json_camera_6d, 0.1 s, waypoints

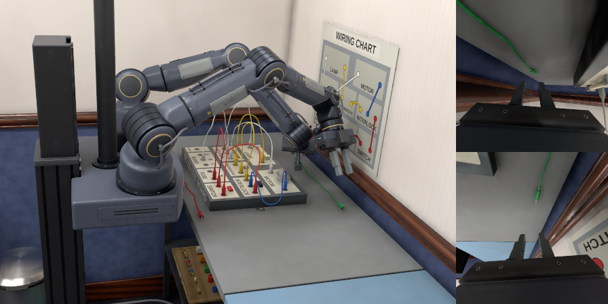R 343 56 1572, 22 96 -17, 88 -12 45, 28. L 254 -2 1913, 13 24 96, -98 -12 16, 28. Base. Camera 750, 6 -93 -37
{"right": {"position": [0.343, 0.056, 1.572], "rotation": [-0.413, 0.251, 0.875, 0.883, -0.123, 0.452], "gripper": 0.028}, "left": {"position": [0.254, -0.002, 1.913], "rotation": [-0.151, 0.964, -0.217, -0.980, -0.118, 0.157], "gripper": 0.028}, "base": [0.000, 0.000, 0.000]}

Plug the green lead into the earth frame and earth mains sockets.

{"right": {"position": [0.343, 0.058, 1.574], "rotation": [-0.416, 0.267, 0.869, 0.878, -0.132, 0.461], "gripper": 0.028}, "left": {"position": [0.254, 0.006, 1.916], "rotation": [-0.151, 0.964, -0.219, -0.981, -0.118, 0.157], "gripper": 0.028}, "base": [0.000, 0.001, 0.000]}
